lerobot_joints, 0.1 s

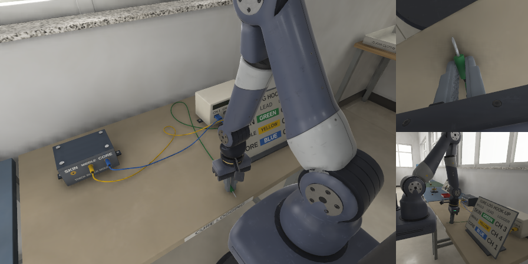R joints -8 44 125 5 16 -168, 302 39 13, -10 1 -100, 17 99 0, 12. Torso joints 532. Base. Camera -18 364 645, 64 -40 -66, -53 -85 -1
{"j1.pos": -7.6, "j2.pos": 43.9, "j3.pos": 125.1, "j4.pos": 5.4, "j5.pos": 16.4, "j6.pos": -168.1, "grip.pos": 11, "t1.pos": 532.5, "forward.pos": 0.0, "left.pos": 0.0, "turn_left.pos": 0.0}

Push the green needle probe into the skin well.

{"j1.pos": -8.0, "j2.pos": 42.8, "j3.pos": 124.9, "j4.pos": 5.6, "j5.pos": 17.7, "j6.pos": -166.0, "grip.pos": 0, "t1.pos": 532.6, "forward.pos": 0.0, "left.pos": 0.0, "turn_left.pos": 0.0}
